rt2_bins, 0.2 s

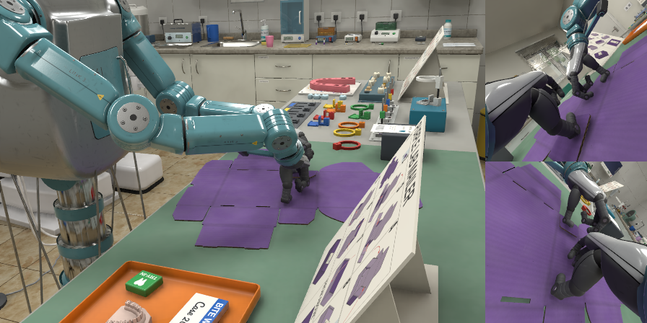R 576 -44 839, 1 1 -100, 36 93 1, 25, tips 18 19 106, 16 74 107, 6 44 74. L 592 45 875, 40 -50 -77, -48 60 -64, 25, tips 16 -19 107, 17 -74 107, 6 -44 74. Base. Camera 642 -1048 1300, -17 92 -34, 99 17 -5

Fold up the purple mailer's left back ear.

0 128 128 128 128 128 128 177 128 128 128 128 128 128 128 128 128 128 138 140 137 136 128 189 128 128 128 128 128 128 128 128 128 128 128 128
